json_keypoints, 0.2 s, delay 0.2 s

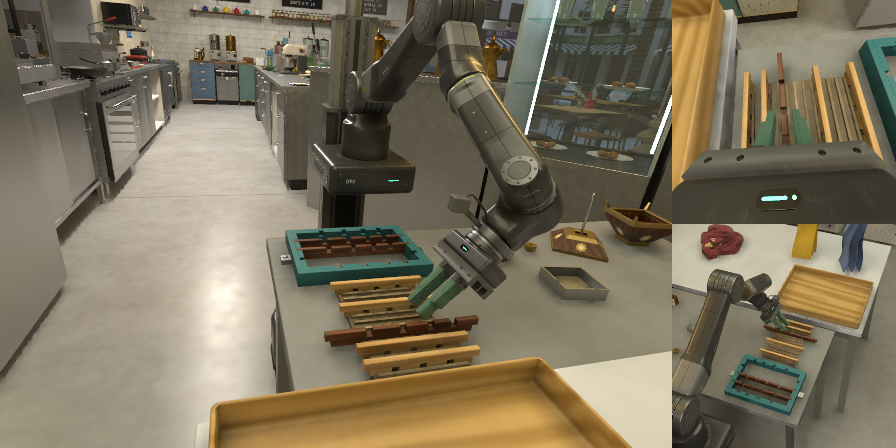R 722 -109 48, -1 -69 -73, -100 1 0, 23. Base. Camera 1187 -381 396, -89 24 -39, 24 97 6
{"arm": {"points": [723.1, -26.2, 134.6, 743.5, -109.0, 47.4, 700.4, -108.6, 47.6]}, "base": [0.0, 0.0, 0.000]}

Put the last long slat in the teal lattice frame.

{"arm": {"points": [723.5, -26.3, 129.9, 744.5, -109.1, 42.9, 701.4, -108.9, 42.9]}, "base": [-0.1, 0.0, 0.000]}
